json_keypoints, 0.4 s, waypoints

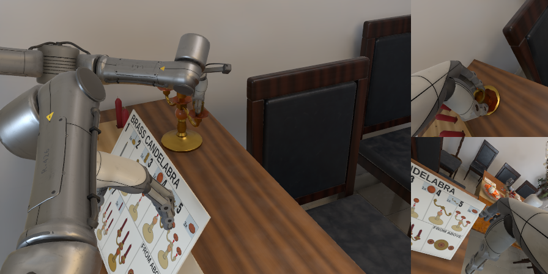R 511 -138 289, 1 0 -100, 100 0 1, 104, tips 9 -10 133, 25 112 135, 7 113 135, -11 113 131. L 768 417 178, 0 0 -100, -24 -97 0, 26, tips 15 -30 134, 25 -72 135, 7 -72 135, -11 -44 69. Base. Camera 481 -720 806, 22 82 -53, 97 -25 2
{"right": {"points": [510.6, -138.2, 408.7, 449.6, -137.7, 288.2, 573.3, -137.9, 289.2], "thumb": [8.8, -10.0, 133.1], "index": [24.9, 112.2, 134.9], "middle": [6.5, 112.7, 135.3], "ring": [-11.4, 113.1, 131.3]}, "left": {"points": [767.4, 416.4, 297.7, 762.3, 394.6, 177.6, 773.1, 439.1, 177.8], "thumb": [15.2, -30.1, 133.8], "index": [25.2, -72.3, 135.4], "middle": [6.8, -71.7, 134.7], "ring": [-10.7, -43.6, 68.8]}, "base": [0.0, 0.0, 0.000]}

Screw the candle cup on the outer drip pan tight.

{"right": {"points": [509.9, -136.8, 409.2, 449.1, -136.5, 288.7, 572.8, -136.6, 289.7]}, "left": {"points": [768.9, 418.0, 297.2, 755.3, 410.4, 177.3, 781.3, 425.3, 177.1], "thumb": [15.2, -41.2, 131.8], "index": [25.1, -66.9, 133.5], "middle": [6.8, -65.7, 133.7], "ring": [-10.7, -43.7, 64.2]}}
